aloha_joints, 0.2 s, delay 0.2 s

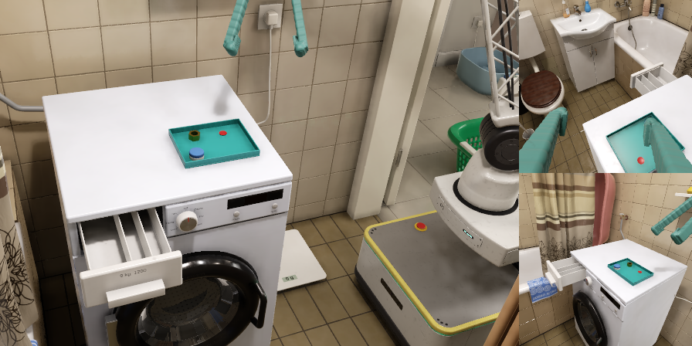R joints 33 17 84 43 87 88, 820 -154 1108, 28 63 -73, 83 -53 -14, 146. Torso joints 178. Camera 1368 1050 1719, -34 -72 -60, -93 37 7
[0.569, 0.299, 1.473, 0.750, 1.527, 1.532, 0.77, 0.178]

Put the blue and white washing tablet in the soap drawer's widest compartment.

[0.453, 0.337, 1.358, 0.559, 1.516, 1.448, 0.46, 0.178]
